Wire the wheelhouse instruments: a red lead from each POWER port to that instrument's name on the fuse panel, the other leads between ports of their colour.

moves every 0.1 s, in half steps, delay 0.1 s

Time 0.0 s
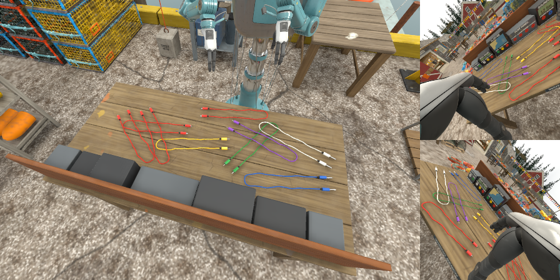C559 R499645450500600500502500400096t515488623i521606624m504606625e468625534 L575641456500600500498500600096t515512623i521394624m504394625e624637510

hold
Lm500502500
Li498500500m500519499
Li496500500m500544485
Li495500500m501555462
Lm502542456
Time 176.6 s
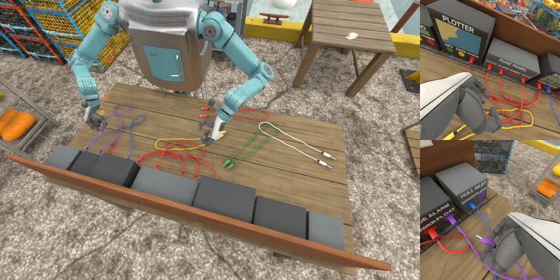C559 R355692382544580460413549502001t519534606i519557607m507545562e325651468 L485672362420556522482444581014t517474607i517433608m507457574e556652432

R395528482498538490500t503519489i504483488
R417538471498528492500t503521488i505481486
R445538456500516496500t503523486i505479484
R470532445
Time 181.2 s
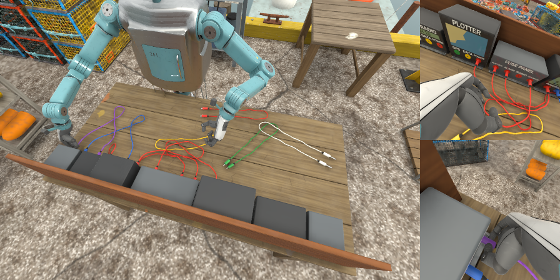C559 R328703360542578453420556521002t517534606i518558608m507545563e334650450 L493677361425565509470454583014t517474607i517433608m507457574e560651438

Rt500498500i500502500 L596554495471466463500
R502500500t500498499i500502499 L598556495475464459500
R502494504t499494500i499506500m500499502 L598556493479460457500
R504482510t499492500i499509499m500499506 L594554493481460457500
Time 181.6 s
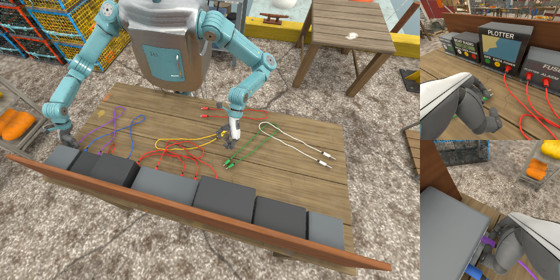C559 R329702361543578454420556521009t517530606i518563608m507544564e334650451 L517690359452584476436485576014t517474607i517433608m507457574e562654452

R507464524t500495500i499509499m500498507e473492527 L576544497487466464500
R511450540498496500500t500498501i499504500m500499507e463488543 L550532498493476474500
R518446555492482502500i500500501m500500506e454490564 L526516499498486486500
R526446563486468502500
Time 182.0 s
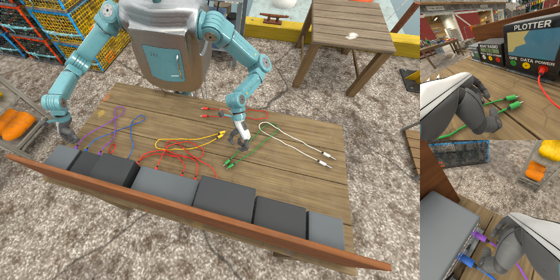C559 R332692370545576454418556512015t517526607i517568608m507543572e327648460 L527696358470589466425500566014t517474607i517433608m507457574e559658455

R534450567480456501500i500499500
R538452567476448499500t501500500
R538454567476446495500
R538454567476444491500
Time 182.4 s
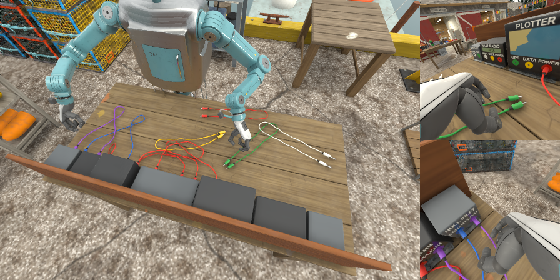C559 R339683383559570460420556478015t517526607i517568608m507543574e317643479 L527696358470589466424499566014t517474607i517433608m507457574e559658455

R538454565476444487500
R536456563478446485500
R528462551484458487500m500500501
R519472535488470490500
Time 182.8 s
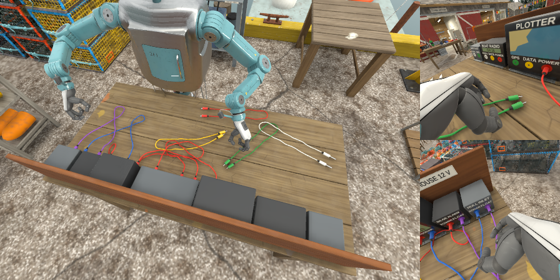C559 R347674396577559475439556444015t517526607i517568608m507543574e312632495 L527696358470589466425499566014t517474607i517433608m507457574e559658455

R509486516494484494500
R504496504498494498500
R500500500
hold
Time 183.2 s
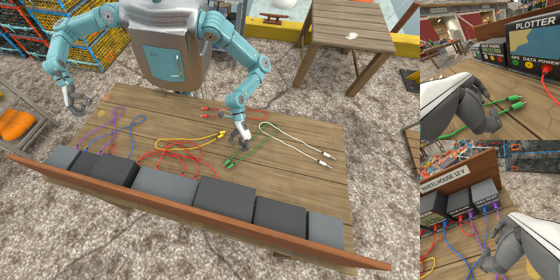C559 R349672399580557480445556438015t518526607i517568608m507543574e311630497 L527696358470589466424499566014t517474607i517433608m507457574e559658455

hold
L496514492498504500500t500498499i500502499
L491532484498506500500t501493497i501507497m500500498
L485550477500508500500t500498499i500502499m500499500
L481560473500510498500t501493498i501507498m500500498
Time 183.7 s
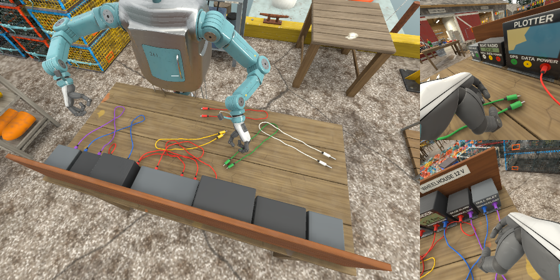C559 R349672399580557480444556438015t518526607i517568608m507543574e311630497 L526700356469589466426500568009t517470605i518437606m507457573e556661453

L483554475t500502502i500497502m500500501
L485540481500504500500
L486524486i499496502
L486514486t500502500
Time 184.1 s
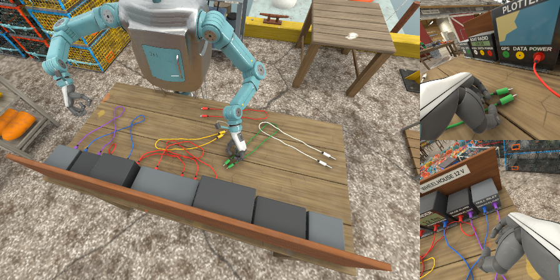C559 R349672399580557480444556438015t518526607i517568608m507543574e311630497 L522711351468589468430500571010t518471606i518435608m507457574e552665450

L485506483
L481502481
L485500483
L488500490
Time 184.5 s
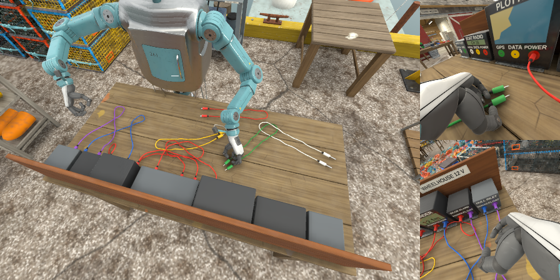C559 R349672399580557480444556438015t518526607i517568608m507543574e311630497 L518712347468589468430500571011t518472606i517434608m507457574e548667447

hold
L498500498
hold
hold
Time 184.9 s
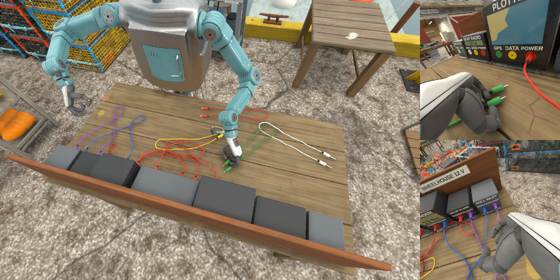C559 R349672399580557480445556438015t518526607i517568608m507543574e311630497 L517712346468589468430500571011t518472606i517434608m507457574e547668446

hold
Lt500495500i501505500
hold
Li501505500
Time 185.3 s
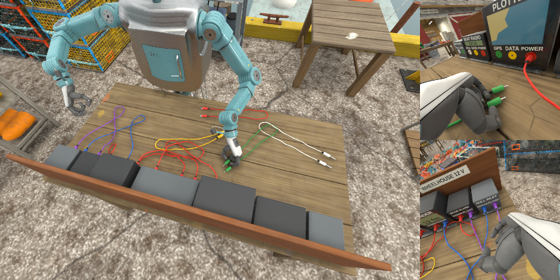C559 R349672399580557480445556438015t518526607i517568608m507543574e311630497 L517712346468589468430500571008t518470606i518437608m507457574e548668446

Li500505500
Lt500499500i500505500
Lt500498500i500505500
Lt500502500i500501499
